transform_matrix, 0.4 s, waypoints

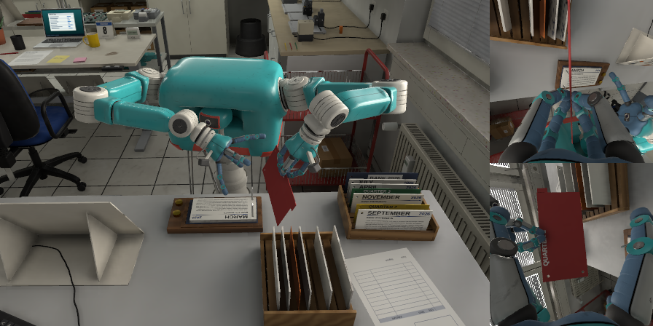R 413 160 987, 11 85 -52, -76 -27 -60, 126, tips 0 -95 108, 94 0 109, 0 95 109, -96 0 108. L 441 268 1003, -3 -44 -90, 91 -38 15, 1, tips 0 7 123, 8 0 122, 0 -8 122, -7 0 123. Base. Camera 1230 325 1583, -80 -17 -57, -19 98 -2
right matrix: 0.646 -0.756 0.106 0.413 -0.458 -0.273 0.846 0.160 -0.610 -0.595 -0.523 0.987; gripper: 0.126; thumb: 0.000 -0.095 0.108; index: 0.094 0.000 0.109; middle: 0.000 0.095 0.109; ring: -0.096 0.000 0.108
left matrix: 0.404 0.914 -0.031 0.441 0.816 -0.375 -0.440 0.268 -0.414 0.152 -0.898 1.003; gripper: 0.001; thumb: 0.000 0.007 0.123; index: 0.008 0.000 0.122; middle: 0.000 -0.008 0.122; ring: -0.007 0.000 0.123
base: 0.000 0.000 0.000

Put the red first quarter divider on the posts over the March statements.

right matrix: 0.675 -0.733 0.087 0.417 -0.417 -0.281 0.864 0.200 -0.609 -0.619 -0.495 0.968; thumb: 0.000 -0.095 0.107; index: 0.095 0.000 0.109
left matrix: 0.728 0.684 -0.035 0.423 0.583 -0.646 -0.492 0.249 -0.360 0.338 -0.870 1.003; gripper: 0.000; thumb: -0.001 -0.004 0.116; index: -0.003 0.000 0.115; middle: -0.002 0.006 0.114; ring: 0.005 0.000 0.116
